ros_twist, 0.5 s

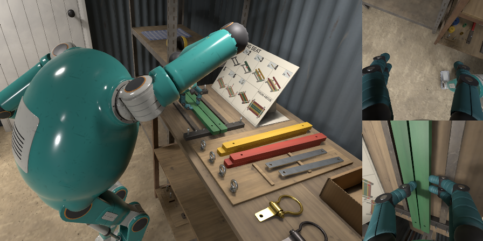R 463 -54 872, 35 -11 -93, -88 29 -37, 23, tips 0 -21 144, 12 20 145, -12 20 145. L 163 372 583, 51 0 -86, 0 -100 0, 126, tips 0 75 145, 12 -74 147, -12 -74 147. Base. Camera -251 -755 1441, 56 62 -55, 75 -66 3

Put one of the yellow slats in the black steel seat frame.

right_twist: {linear: {x: 0.040, y: -0.169, z: 0.098}, angular: {x: -0.13, y: -0.26, z: 0.73}}
right_gripper: {position: 0.028}
right_thumb: {thumb_x: 0.000, thumb_y: -0.005, thumb_z: 0.002}
right_index: {index_x: 0.000, index_y: 0.007, index_z: 0.003}
right_middle: {middle_x: 0.000, middle_y: 0.007, middle_z: 0.003}
left_twist: {linear: {x: 0.000, y: 0.000, z: 0.000}, angular: {x: 0.00, y: 0.00, z: 0.00}}
left_gripper: {position: 0.126}
left_thumb: {thumb_x: 0.000, thumb_y: 0.000, thumb_z: 0.000}
left_index: {index_x: 0.000, index_y: 0.000, index_z: 0.000}
left_middle: {middle_x: 0.000, middle_y: 0.000, middle_z: 0.000}
cmd_vel: {linear: {x: 0.000, y: 0.000}, angular: {z: 0.000}}
